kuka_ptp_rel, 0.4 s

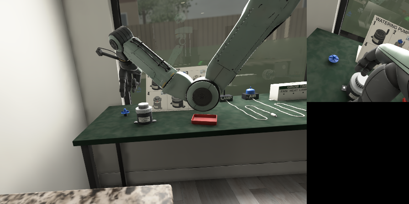R joints -19 28 105 -42 -110 67, 668 71 977, 22 4 -97, 39 -92 5, 74, tips 20 9 149, 30 103 150, 8 103 150, -13 49 80. Torso joints 615. Base. Camera 83 564 1104, 63 -73 -25, -77 -63 -9

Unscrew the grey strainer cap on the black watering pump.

PTP_REL {A1 7.91, A2 4.56, A3 -12.88, A4 -0.44, A5 -2.19, A6 7.95}
GRIP(74.5)
